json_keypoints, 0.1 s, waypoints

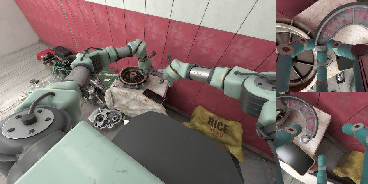R 647 191 555, 60 30 -74, 25 -95 -19, 79, tips 0 -48 146, 41 24 147, -41 24 147. L 660 339 496, 33 -13 -94, 17 -97 19, 14, tips 0 18 146, 17 -10 146, -6 -4 145. Camera 89 45 1049, 53 36 -77, 56 -83 0
{"right": {"points": [575.7, 154.5, 643.7, 635.1, 238.0, 563.9, 659.7, 143.5, 545.3], "thumb": [0.0, -47.5, 146.4], "index": [41.4, 23.8, 146.6], "middle": [-41.5, 23.8, 146.6]}, "left": {"points": [621.1, 354.5, 608.5, 663.2, 322.3, 499.5, 657.5, 355.3, 492.9], "thumb": [0.0, 18.0, 145.8], "index": [17.3, -10.0, 146.2], "middle": [-6.1, -3.7, 144.9]}}

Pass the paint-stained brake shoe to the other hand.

{"right": {"points": [581.8, 164.9, 627.0, 634.7, 249.3, 543.5, 681.1, 160.8, 543.2], "thumb": [0.0, -46.2, 145.9], "index": [41.7, 24.0, 146.6], "middle": [-41.7, 24.0, 146.6]}, "left": {"points": [621.1, 354.2, 609.1, 662.2, 329.3, 498.7, 658.6, 348.5, 494.8], "thumb": [2.0, 4.0, 137.8], "index": [-3.8, 2.8, 133.5], "middle": [6.0, 2.3, 137.8]}}
